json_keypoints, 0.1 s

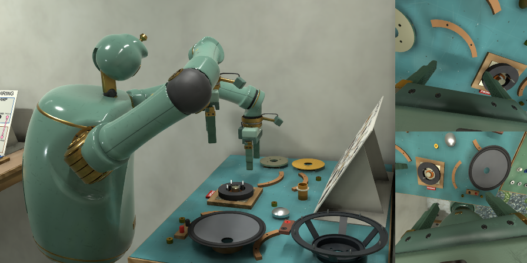R 405 -76 264, 0 0 -100, 0 -100 0, 110. L 548 197 79, -1 -1 -100, -32 -95 1, 110. Base. Camera 364 -1326 616, 0 96 -27, 100 -2 -7
{"right": {"points": [404.7, -75.9, 383.7, 404.5, -10.9, 263.7, 404.6, -140.9, 263.6]}, "left": {"points": [549.6, 197.3, 199.2, 527.6, 135.0, 79.8, 568.6, 258.3, 78.6]}, "base": [0.0, 0.0, 0.000]}

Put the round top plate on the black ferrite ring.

{"right": {"points": [404.8, -75.7, 383.7, 404.6, -10.7, 263.7, 404.6, -140.7, 263.7]}, "left": {"points": [576.3, 243.6, 196.3, 557.5, 181.2, 76.4, 594.1, 306.0, 76.2]}}
